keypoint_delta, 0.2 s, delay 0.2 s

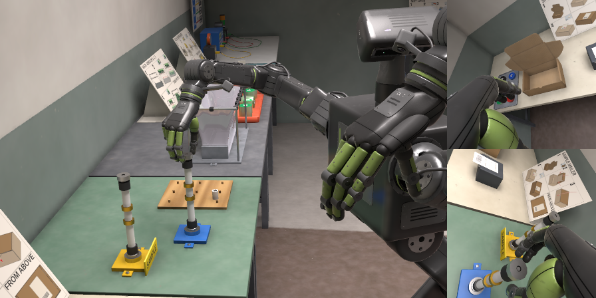R -122 513 1352, 1 100 -1, -55 0 -84, 41, tips 14 19 124, 24 75 125, 6 74 125, -10 41 63, -22 40 58. L 170 301 618, 0 100 0, 96 0 27, 96, tips 15 12 123, 21 -106 124, 4 -106 125, -13 -107 122, -28 -104 102. Base. Camera 757, -2 35 94, 100 5 0

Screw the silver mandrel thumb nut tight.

R500500500490500485510500515t501511500i500489500m500488500r500499503l501499502 L500500500 B500500500
